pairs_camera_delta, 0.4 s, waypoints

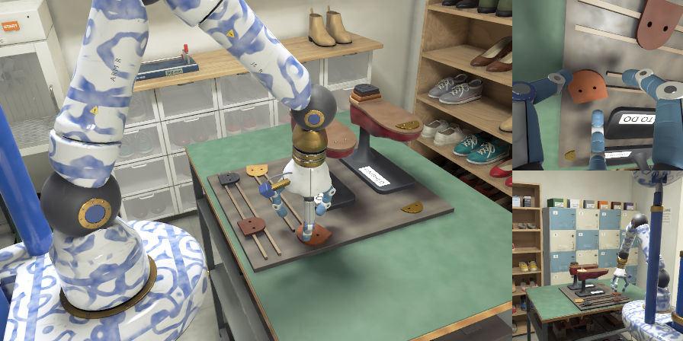R 93 95 837, 0 78 62, -4 -62 78, 70, tips 0 -43 147, 37 21 147, -37 21 146. Base. Camera 566, -7 -86 -50

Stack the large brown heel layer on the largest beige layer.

position x=+16 y=+2 z=-4 rotation rx=-1.1 ry=-2.9 rz=-3.2 grip=+1 thumb thumb_x=+0 thumb_y=+0 thumb_z=+0 index index_x=+1 index_y=+1 index_z=+0 middle middle_x=+0 middle_y=+0 middle_z=+0 | base forward=+0 left=+0 turn_left=+0.0
